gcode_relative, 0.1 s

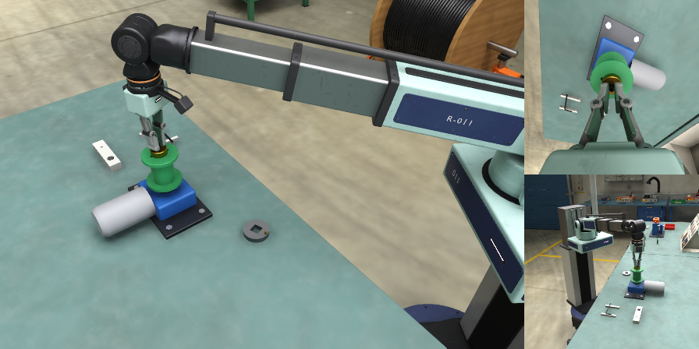R 792 -131 184, 0 0 -100, 52 85 0, 9. Base. Camera 602 641 755, -3 -75 -66, -100 5 0

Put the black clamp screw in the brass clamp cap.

G91 G1 X-0.1 Y0.6 Z0.0 A-0.1 B-0.4 C-11.2 S0.5
